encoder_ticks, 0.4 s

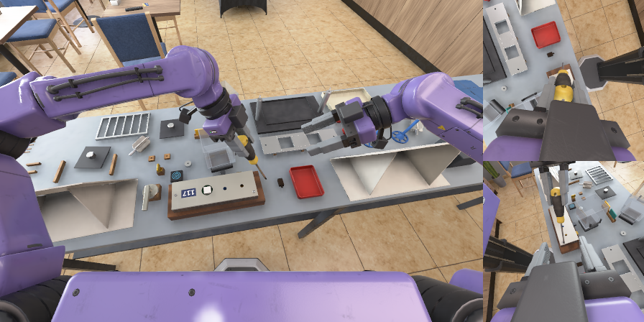R joints 106 82 82 122 -18 -73 -39, 413 -167 324, 0 82 -58, 100 0 -1, 58. L joints 107 37 86 111 -38 -80 -17, 410 -9 300, -10 -45 -89, -94 34 -7, 32. Torso joints 839. Base. Head 0 57. Camera 120 0 681, 54 0 -84, 0 -100 0
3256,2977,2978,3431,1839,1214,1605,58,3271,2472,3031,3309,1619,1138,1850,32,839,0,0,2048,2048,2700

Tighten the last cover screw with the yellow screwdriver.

3220,2801,2989,3451,1693,1415,1673,58,3279,2551,3020,3363,1570,1250,2007,0,841,0,0,2048,2048,2699
